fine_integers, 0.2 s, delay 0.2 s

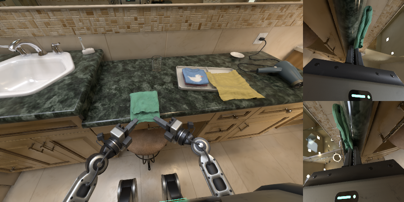R 381 -59 4, 73 67 -14, -10 -10 -99, 3. L 380 40 4, 79 -60 -14, 11 -9 99, 3. Base. Head -6 48. Camera 118 -8 432, 67 -7 -74, -10 -99 0
38115,-5921,406,-16057,7015,-6149,339,37993,4019,389,15801,7759,6796,336,0,0,0,-1038,8362

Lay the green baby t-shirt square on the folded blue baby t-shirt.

36909,-5958,373,-16114,7045,-6130,499,36699,3974,438,15804,7764,6794,599,-1,-7,-2,-1038,8360
